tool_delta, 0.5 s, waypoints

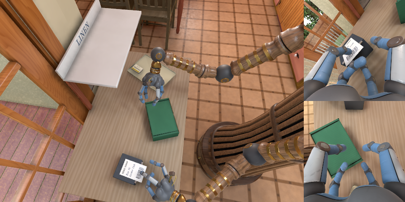R -40 919 506, -18 81 -56, -50 41 76, 75, tips 0 -47 179, 47 0 179, 0 47 179, -47 0 179. L -73 994 80, -80 24 54, 56 0 83, 32, tips 0 77 179, 24 0 178, 0 26 133, -25 0 179. Base. Camera 1079, -3 88 48, 100 3 0

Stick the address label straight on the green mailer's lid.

R500500500500500500499t500500501i500500500m500500500r500500500 L502499505500500500498t500500499i498500500m500502492r502500500 B500500500
